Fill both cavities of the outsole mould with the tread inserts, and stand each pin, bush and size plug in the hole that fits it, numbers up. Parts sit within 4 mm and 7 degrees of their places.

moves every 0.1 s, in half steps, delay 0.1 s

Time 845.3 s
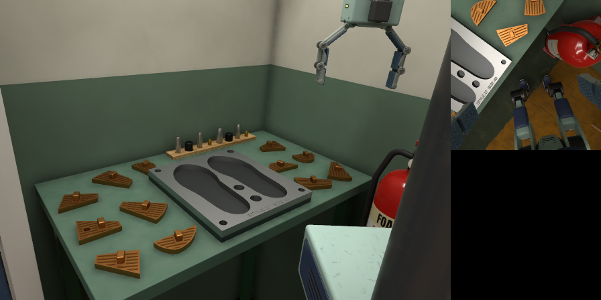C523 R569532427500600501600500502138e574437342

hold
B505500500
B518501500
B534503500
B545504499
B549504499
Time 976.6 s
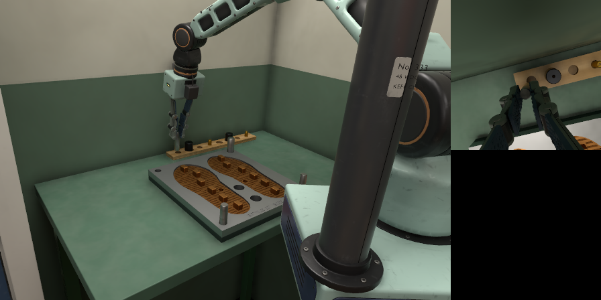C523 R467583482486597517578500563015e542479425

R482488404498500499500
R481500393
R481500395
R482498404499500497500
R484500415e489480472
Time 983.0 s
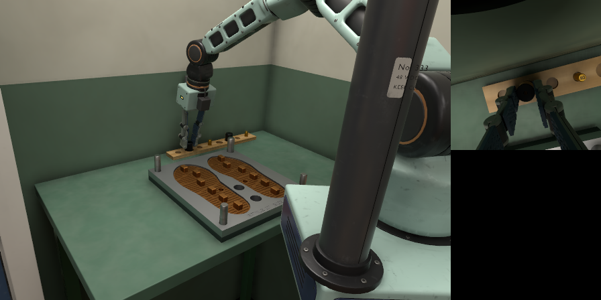C523 R475594493486598517578500562025e545486430

hold
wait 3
R500490500
R501474498
R501446496500498500500
R509432488500492500500
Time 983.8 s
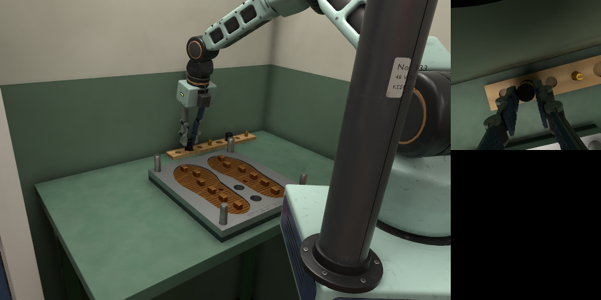C523 R476591492486598517578500562025e545485430

R522442468500480500500
R539468440498468499500e560450481
R555486414498454499500e577446477
R565496398498446499500e585446471
R569500391498442499500e586454469
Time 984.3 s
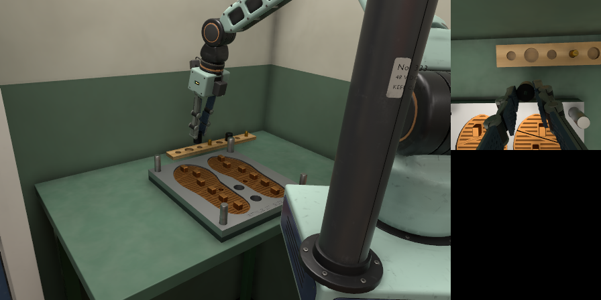C523 R485581478482597513558499582025e558471424

R573500386498438499500e586460467
R573500388498438499500e583468466
R571500385497438497500e578476467
R568500389497440497500
R570500389496438499500
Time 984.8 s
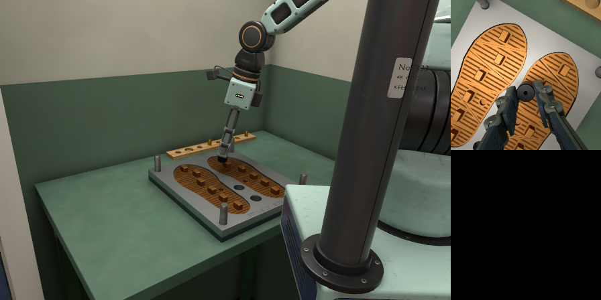C523 R504581448479598503505498600025e579460414

R569500391498440499500
R566500394498442499500
R550502416498454499500
R537506439496466499500e540508489
R520516467496480499500
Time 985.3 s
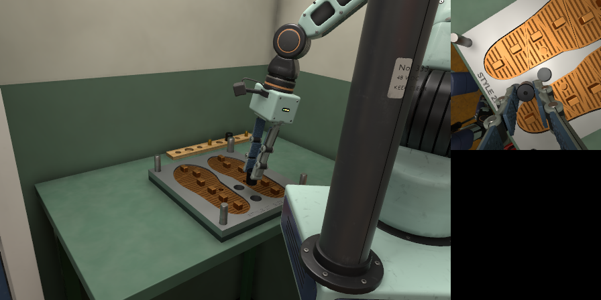C523 R521581421481598493457498590025e596455403

R507526488
R499524496
R500516500
hold
hold
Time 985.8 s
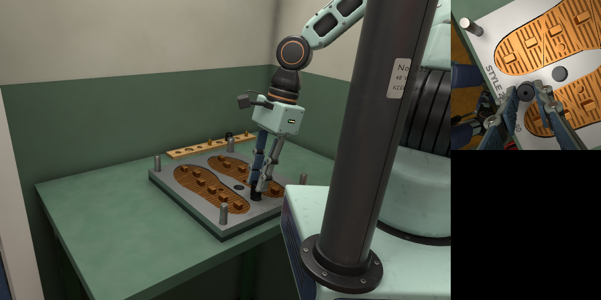C523 R523586418482598490452500588025e597458406

hold
R500502500
R502506501501500503500
R502508501501500504500
R502510501
R500510500
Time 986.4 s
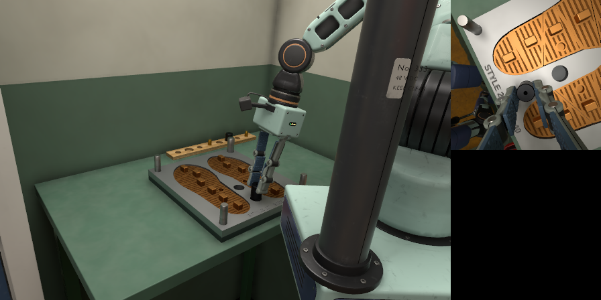C523 R523588419480598491452499588025e598459406

R500510500
R501510498
R501510498
R500510500
R500510500
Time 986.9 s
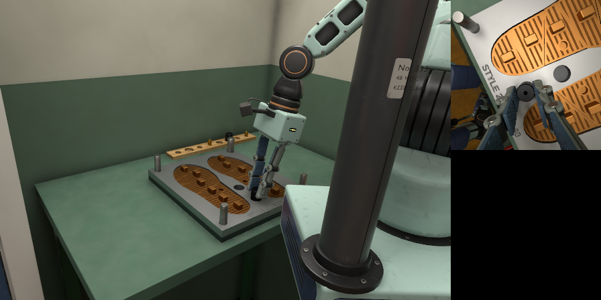C523 R523591418480598491452499588025e597460408

R500508500
R500504500
R500500500
hold
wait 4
R500500500500500500510
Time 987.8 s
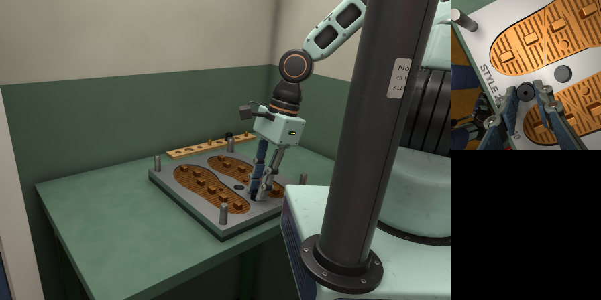C523 R523592418480598491452499588025e596460409

R500500500500500500509
hold
hold
R500498500
R500486500
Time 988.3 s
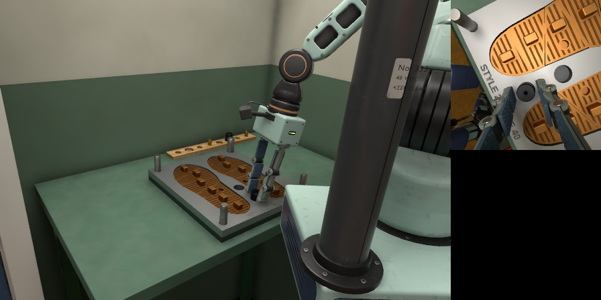C523 R523592418480598491452499588034e596460409

R499470502
R500442506
R498426516500506500504
R495438543500518500500
R488462574498530499500
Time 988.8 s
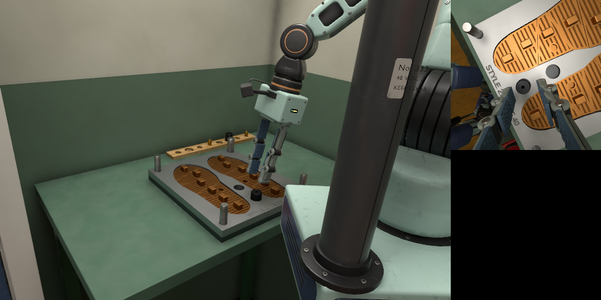C523 R523579421480598492455498589038e600456402

R483484606498542499500
R478496624500550500500e472518541
R478500630500554500500
R479500633502554501500
R478500637503554499500
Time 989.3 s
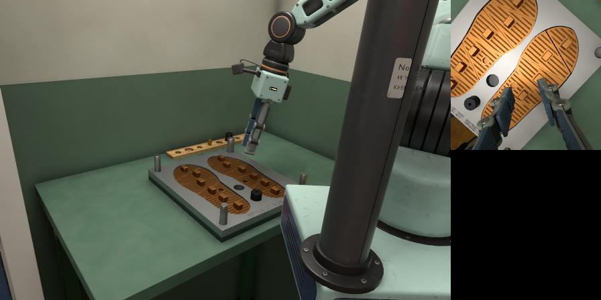C523 R518576452478598499496500600038e595459408

R479500635503554499500
R479500635502556501500
R478500637504556501500e448542549
R478500637503556499500e444550550
R478502637503556499500
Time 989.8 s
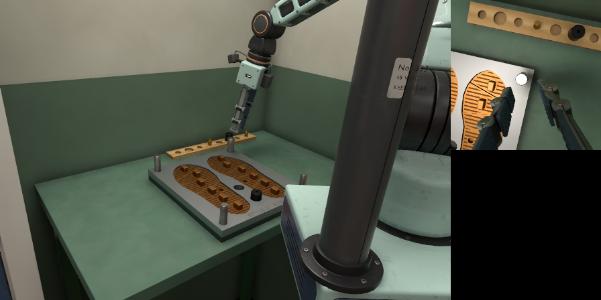C523 R512575487481598509545501589038e582469422

R476512630504552499500
R480522614504546499500
R486534586504534499500
R492540552504522501500
R496538524
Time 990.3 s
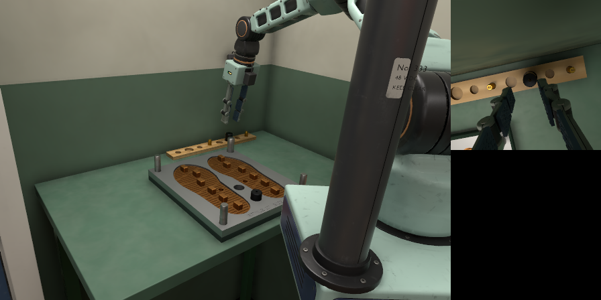C523 R507581516486598516576500565038e564487434

R499532508503504499500
R499524502
R500512500
hold
hold
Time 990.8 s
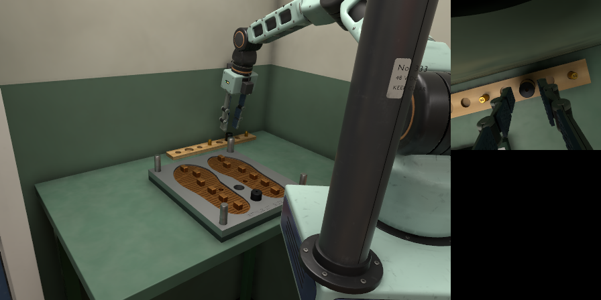C523 R507587518487598517578500562038e562492436

hold
R500508500
R500518500
R498526499499500502500
R500528500
R502524501
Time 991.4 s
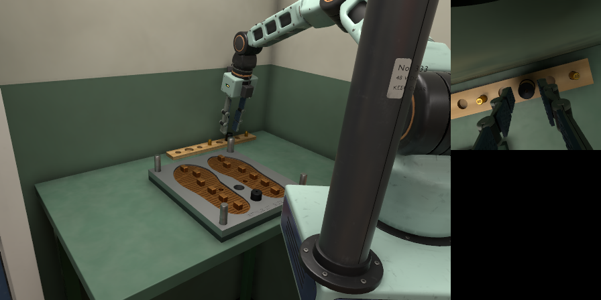C523 R507590518486598517578500562038e562493437

R500516500502500501476
R498508499
hold
R500500500
hold
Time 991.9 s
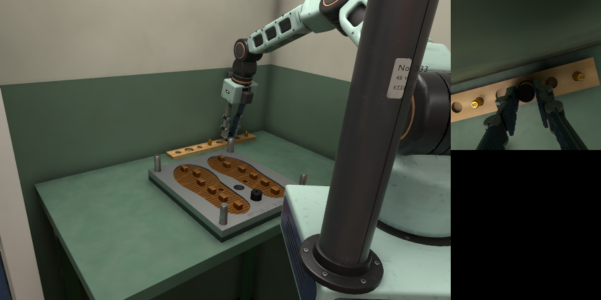C523 R507594518486597518578500562026e562494437

hold
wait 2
R500488500
R500470500
R501438498
R502414490e512458483
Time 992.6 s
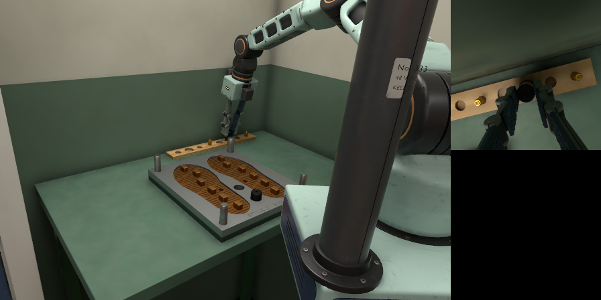C523 R507590518486597518578500562025e562493437

R503416463
R506436432
R506464396
R508488373
R509498365496498499500
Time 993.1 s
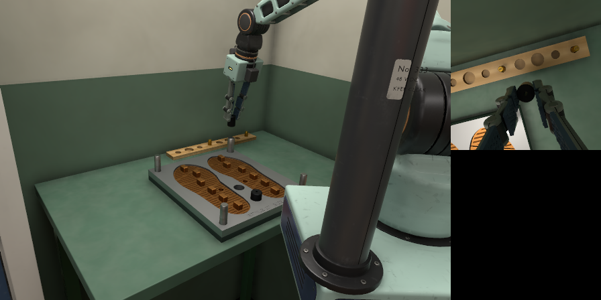C523 R508574500486597519578499562025e568474427

R511500359e516426431
R511500357496500499500e511432428
R511500357e503436422
R508500360e496442422
R508502360
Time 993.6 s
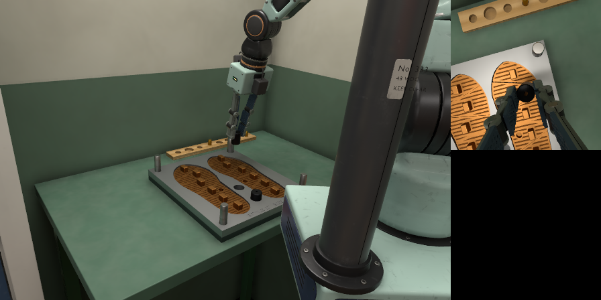C523 R511574462486597518578499562025e572453406

R508510367
R507520375
R504530406
R504538437
R501540473
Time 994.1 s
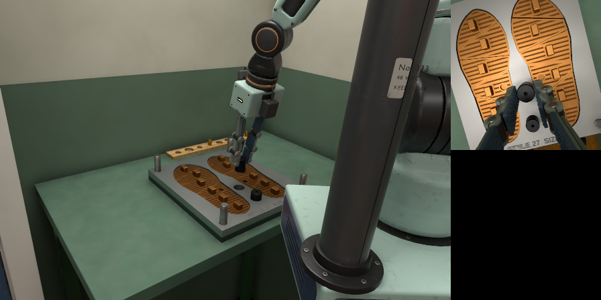C523 R513579431486597518578499562025e567442387

R499536491
R499524497498500499500
R500512500
hold
hold
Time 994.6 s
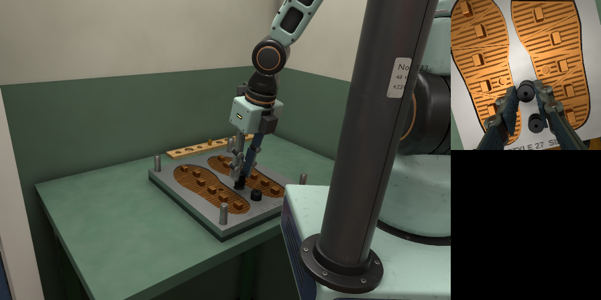C523 R513586429487598516578500563025e562444391

hold
R500500500
R500504500502500501500
R498506499503500503500
R498508499
R500510500
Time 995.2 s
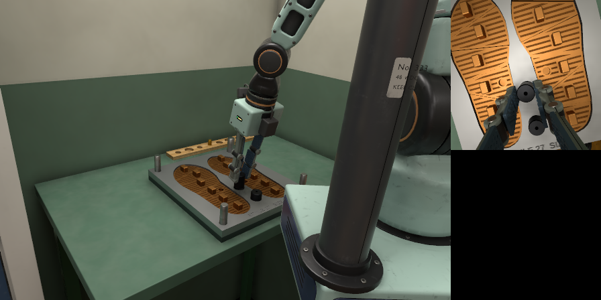C523 R513587429485597518578500563025e561444391

R502512501
R500510500
R500510500
R500510500501500498500
R500510500
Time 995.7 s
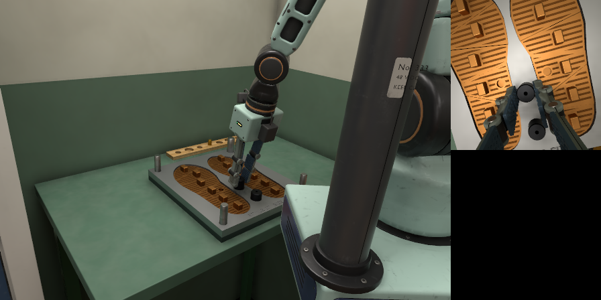C523 R513590429485597518578500563025e558445392

R500510500
hold
hold
hold
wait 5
R500500500500500500510
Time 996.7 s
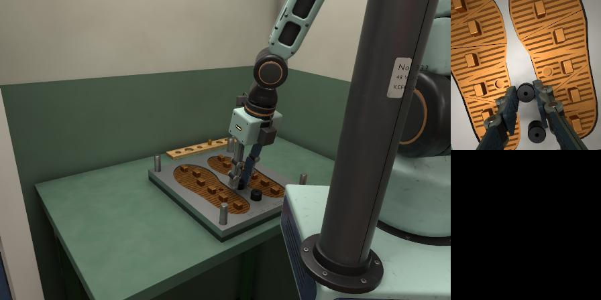C523 R513592429486597518578500563025e556446393

R500500500500500500509
hold
hold
R500494500
R500484500
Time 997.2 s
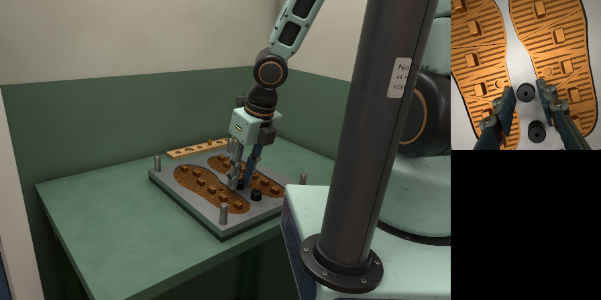C523 R513592429486597518578500563034e556446393

R499466502
R500442506
R494434521499500502488
R487452546
R477476575502500501500
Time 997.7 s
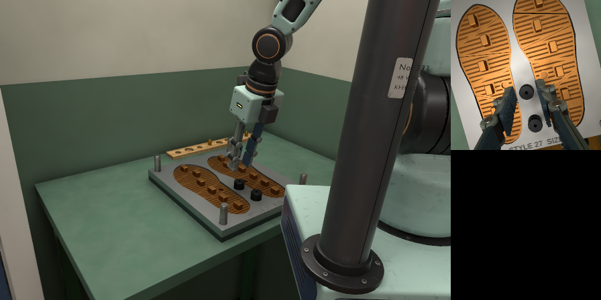C523 R512579432485597518578500562028e565442387

R469494602502500501500
R466498617503500503500
R468500624503500503500e505550580
R468500623e502552577
R466500624505500504500e495556573
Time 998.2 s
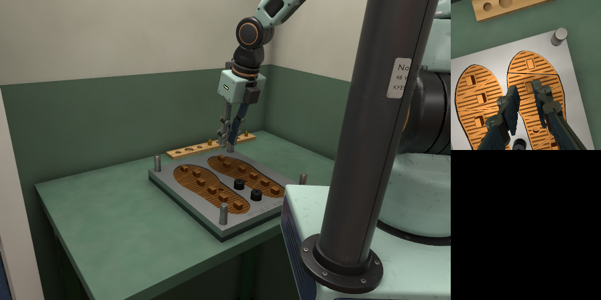C523 R504577461484597519578500563022e567451404

R464502623e489558566
R466502624506500502500e483564564
R466508617506500502500e478568560
R468518612508500503500e475572557
R473528592
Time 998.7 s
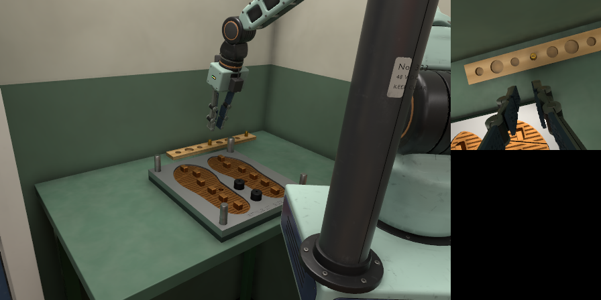C523 R495579494482596521578501563022e564469423

R483534560
R491536531
R495536513
R497526503
R500516500
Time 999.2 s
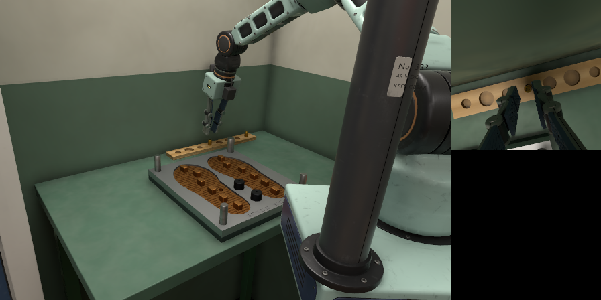C523 R491588505482596523578500563022e559482432

R500506500
R500502500
hold
R500500500
hold
R500504500499500502500
R500512500501502503500
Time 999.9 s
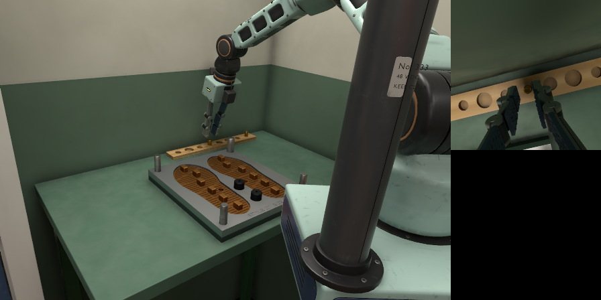C523 R491589505482595524578500563022e558483432

R500520500
R500526500
R502526501
R502520501
R500512500500500500478
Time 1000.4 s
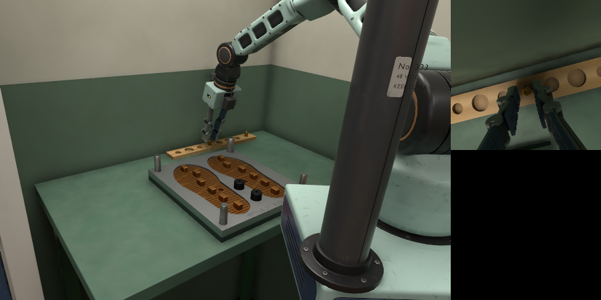C523 R491595505481595524578500562022e558485433

hold
R498502499
hold
hold
hold
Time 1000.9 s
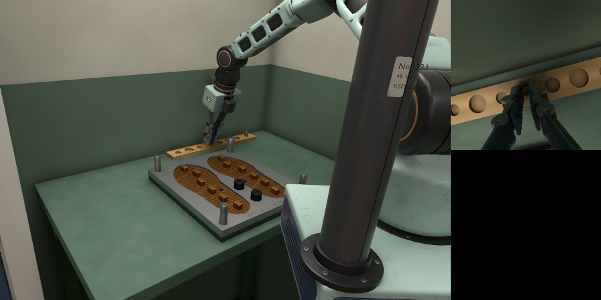C523 R491596505481595524578500562011e557486433

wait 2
R502490501
R506478500
R522468499
R538466501
R559476502
R572492501
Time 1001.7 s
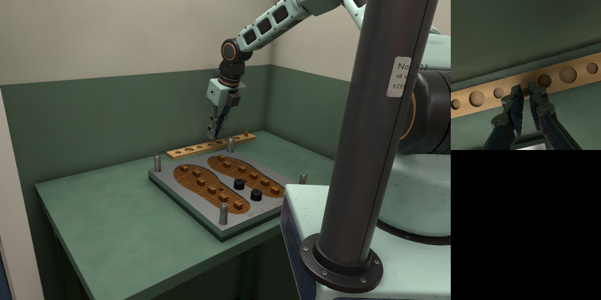C523 R496590505481595525578500562011e561481431

R578500501
R577500500e555492495
R562502499498500499500
R547506500
R525518501
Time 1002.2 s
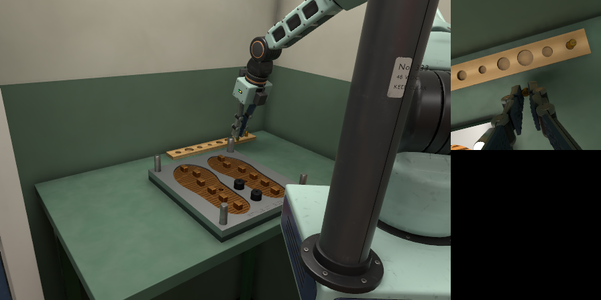C523 R515589506481595524578500562011e575478429

R510526502
R500524500501500498500
R498516499
R501508498
hold
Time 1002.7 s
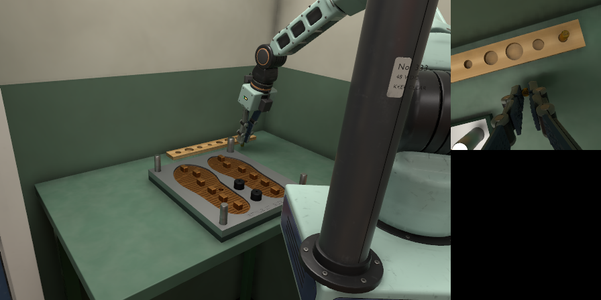C523 R518594506481595524578500562011e576480430

hold
hold
hold
R500506500
R500510500
R500512500
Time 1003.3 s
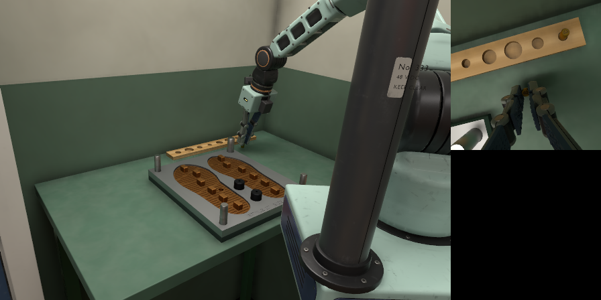C523 R519596506481595524578500562011e576480430

R500510500
R500510500
R500508500
R500500500
hold
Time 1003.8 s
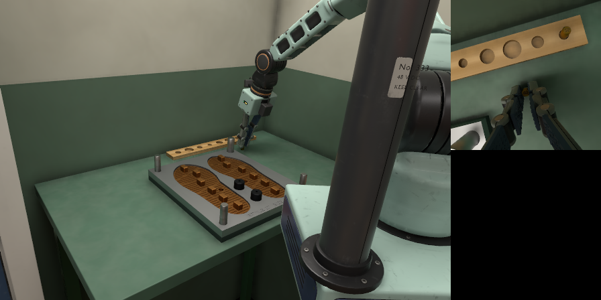C523 R519597506481595524578499562011e575481431

hold
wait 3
R500500500500500500513
hold
hold
hold
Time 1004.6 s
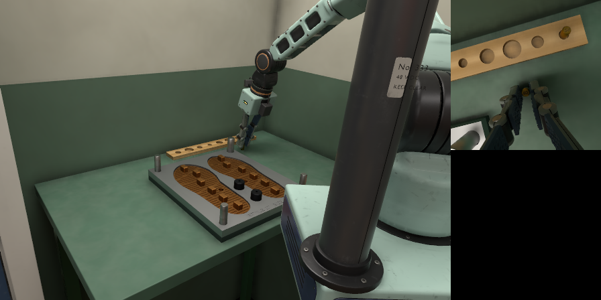C523 R519597506481595524578500562020e575481431

R500498500
R500488500
R500476500498506499500
R498468499494522498500
R496468501493538495497
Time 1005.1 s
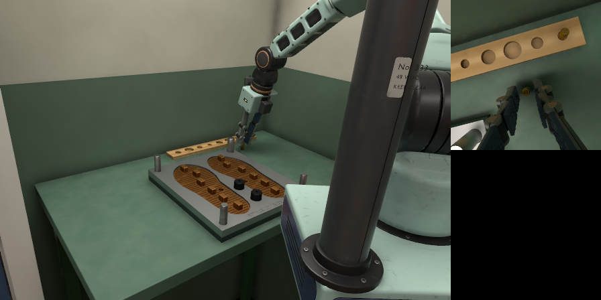C523 R519595506482595524579500561024e575479430

R496480501488558493497
R497492501483572494500
R499500504482578496500
R499500504482580498500
R499500502482582502500e467534516
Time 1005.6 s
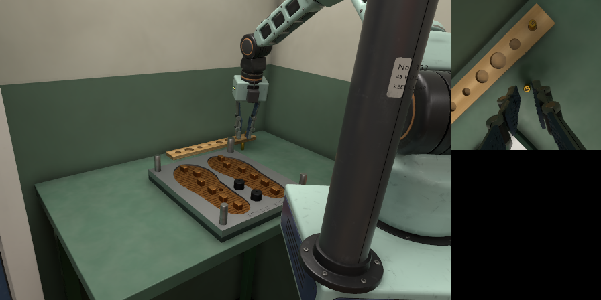C523 R518590506497598517599501510021e561478429

R499500502483580505500
R501500503485568505500
R501500503490552505500
R502504501494532504500
R500506500497514501500
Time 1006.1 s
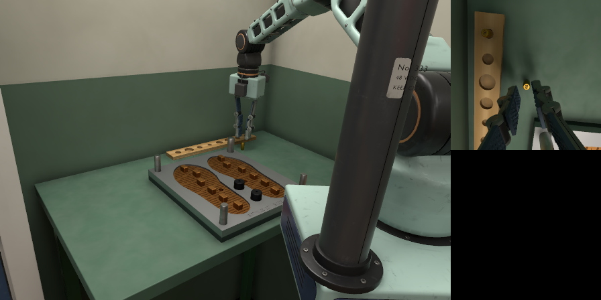C523 R518590507500600502584501446021e555486433

R500504500
R500504500500502500500
hold
hold
hold
